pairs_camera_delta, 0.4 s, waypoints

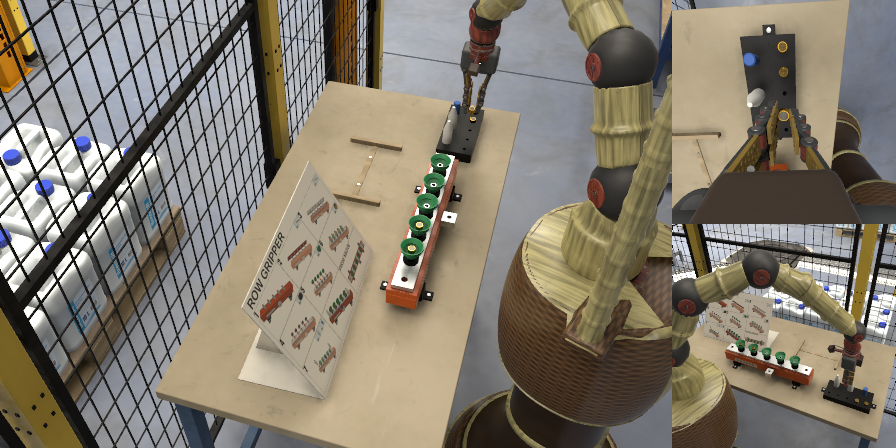R 371 -324 1943, 2 68 73, 95 22 -22, 16. Base. Camera 2136, -2 -69 -72

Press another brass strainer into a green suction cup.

position x=-31 y=+23 z=-77 rotation rx=-0.6 ry=+0.2 rz=+0.1 grip=-8 | base forward=+0 left=+0 turn_left=+0.0
